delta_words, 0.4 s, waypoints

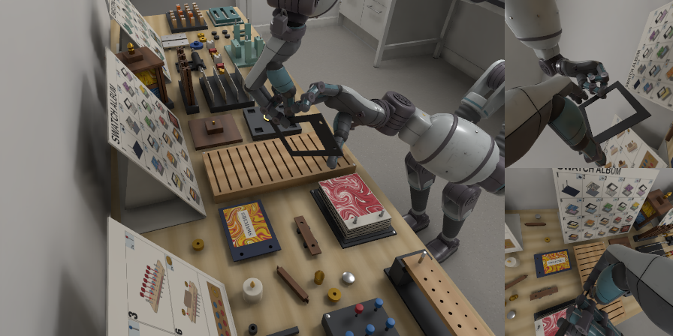R 67 426 615, 43 86 -27, -77 50 39, 0, tips 10 55 149, 26 58 151, 9 56 78. L 129 434 575, -58 18 -80, 52 83 -19, 119, tips 21 13 152, 30 -130 153, 6 -130 154. Base. Camera 650, 0 67 74, 100 1 0

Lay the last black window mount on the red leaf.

R right 0 open 1t513510498i501494497m500500500 L right 0 close 16t500492501i500511502m500511500 B500500500
